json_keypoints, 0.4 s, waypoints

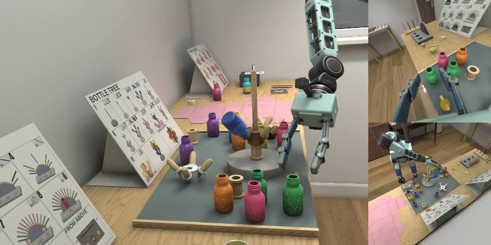R 298 435 117, 0 82 -58, 100 0 0, 60. Base. Camera 58 1218 458, 55 -79 -28, -83 -55 -8
{"arm": {"points": [298.6, 336.7, 185.9, 258.5, 434.6, 116.7, 338.1, 434.9, 116.7]}, "base": [0.0, 0.0, 0.000]}

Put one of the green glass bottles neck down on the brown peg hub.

{"arm": {"points": [299.4, 368.4, 122.8, 258.9, 466.7, 54.3, 338.6, 467.1, 54.2]}}
